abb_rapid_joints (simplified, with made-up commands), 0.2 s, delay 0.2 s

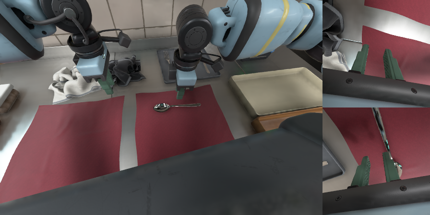R joints 129 40 -95 116 97 -87 -1, 444 -149 60, 1 1 -100, -97 22 0, 26. L joints 132 25 -93 99 -77 91 -23, 490 81 104, 0 0 -100, -99 10 0, 30. Torso joints 381. Base. Head -14 57. Camera 191 -17 390, 52 -13 -84, -25 -97 0
T_ROB_R: MoveAbsJ [128.8,39.7,-95.1,116.4,97.1,-87.1,-0.8], v10, fine, tool0;
T_ROB_R: g_MoveTo 25.9;
T_ROB_L: MoveAbsJ [132.2,25.3,-93.2,98.8,-77.5,90.6,-22.8], v10, fine, tool0;
T_ROB_L: g_MoveTo 30.1;
Set_torso [381.0];
Set_base [0.0,0.0,0.0];
Set_head [-14.2,57.3];

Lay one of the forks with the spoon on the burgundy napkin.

T_ROB_R: MoveAbsJ [128.9,39.8,-94.8,109.4,97.7,-88.5,3.6], v150, fine, tool0;
T_ROB_R: g_MoveTo 28.9;
